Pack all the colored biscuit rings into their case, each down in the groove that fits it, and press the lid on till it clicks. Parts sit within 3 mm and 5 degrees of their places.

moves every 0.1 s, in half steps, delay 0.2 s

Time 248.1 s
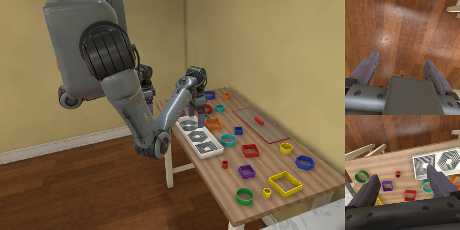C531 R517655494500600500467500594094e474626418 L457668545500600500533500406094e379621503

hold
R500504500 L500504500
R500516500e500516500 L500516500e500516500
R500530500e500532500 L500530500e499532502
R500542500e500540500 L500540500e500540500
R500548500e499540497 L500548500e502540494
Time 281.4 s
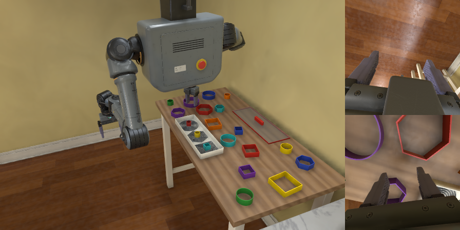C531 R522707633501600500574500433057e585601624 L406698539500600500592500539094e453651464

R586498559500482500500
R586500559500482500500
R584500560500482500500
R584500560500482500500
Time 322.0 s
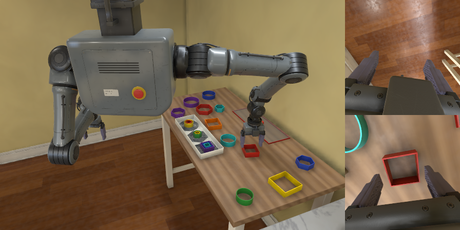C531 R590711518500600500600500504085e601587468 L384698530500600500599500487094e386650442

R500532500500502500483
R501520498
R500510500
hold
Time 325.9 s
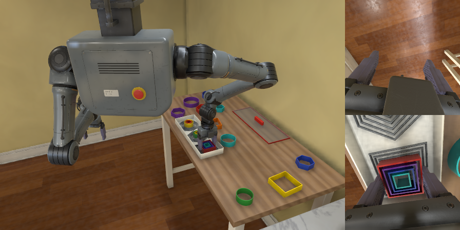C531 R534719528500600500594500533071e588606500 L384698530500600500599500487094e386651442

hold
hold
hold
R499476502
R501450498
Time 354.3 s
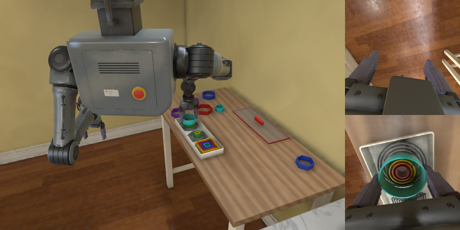C531 R512712589500600499594500533085e549611535 L384698530500600500599500487094e386651442

R500522500500500500510
hold
R500502500
hold
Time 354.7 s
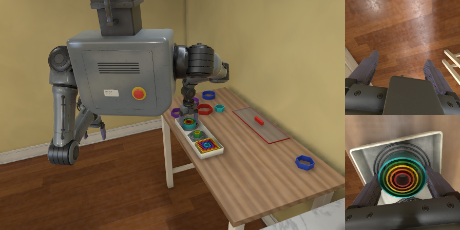C531 R512719589500600499594500533085e546614534 L384698530500600500599500487094e386651442

hold
hold
R500474500
R500448500
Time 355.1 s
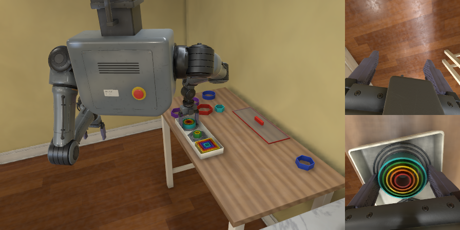C531 R512719589500600499594500533094e546614534 L384698530500600500599500487094e386651442

R501442503
R500452500
R501472498
hold
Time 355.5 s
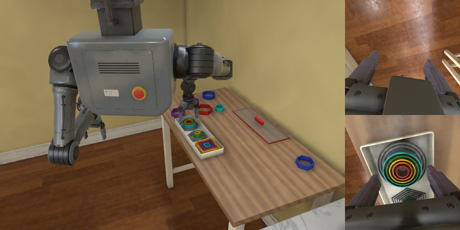C531 R512708589500600500594500533094e551609535 L384698530500600500599500487094e386651442

R500500500
hold
hold
hold
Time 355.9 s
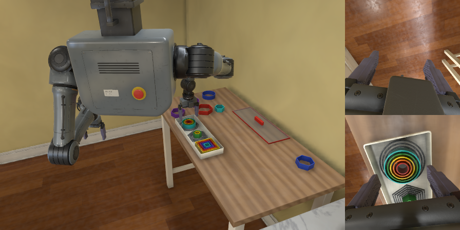C531 R512707589500600499594500533094e551609535 L384698530500600500599500487094e386651442

B502498503
B507492513
B515484527
B524477540
B531470552
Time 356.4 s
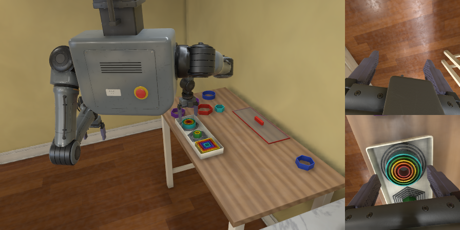C531 R511707592500600499593500536094e552609537 L384698530500600500599500489094e388651442

B536465561
B540462568
B543460571
B543459572
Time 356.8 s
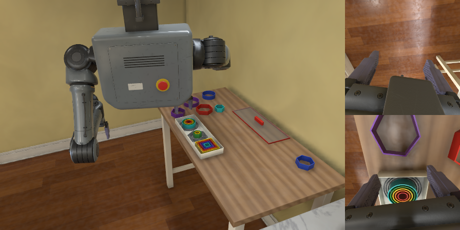C531 R504707613500600499586500551094e553609563 L389698530500600500600500506094e406651443

B541461569
B538464564
B533468556
B527474546
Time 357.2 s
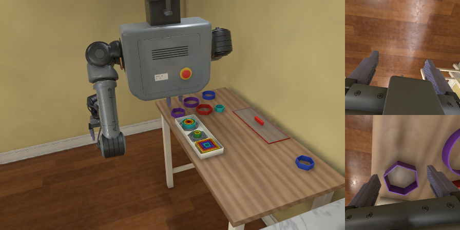C531 R490707637500600499573500569094e548609599 L396698532500600500596500528094e431651450

B520480534
B512488521
B504496508
hold
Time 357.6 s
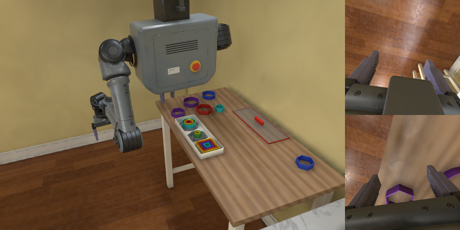C531 R478707651500600500563500578094e540609623 L399698534500600500592500540094e446651458

hold
hold
hold
hold
